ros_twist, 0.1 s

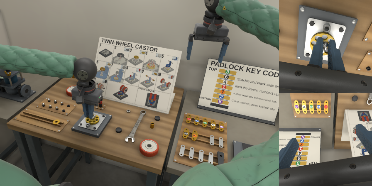R 748 -459 321, 0 0 -100, 0 100 0, 110. L 650 -23 69, 0 0 -100, 24 97 0, 11. Base. Camera -45 -251 665, 83 3 -56, 8 -100 6

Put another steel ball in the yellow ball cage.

right_twist: {linear: {x: 0.004, y: 0.007, z: -0.001}, angular: {x: 0.00, y: 0.00, z: 0.00}}
right_gripper: {position: 0.110}
left_twist: {linear: {x: 0.002, y: 0.006, z: -0.068}, angular: {x: 0.00, y: 0.00, z: 0.00}}
left_gripper: {position: 0.009}
cmd_vel: {linear: {x: 0.000, y: 0.000}, angular: {z: 0.00}}
